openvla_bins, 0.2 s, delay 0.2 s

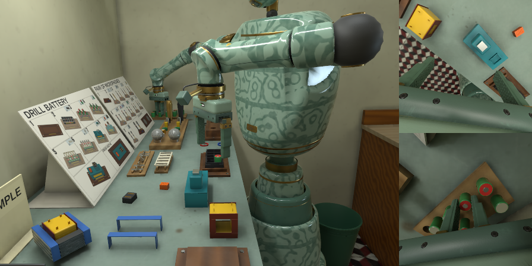R -230 -121 1680, 4 96 28, -84 -12 53, 22. L 32 32 719, 4 96 29, -47 -24 85, 110. Base. Camera 1198, -3 -96 -29

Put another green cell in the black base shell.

128 120 126 128 128 128 0 128 128 128 128 128 128 255 128 128 128
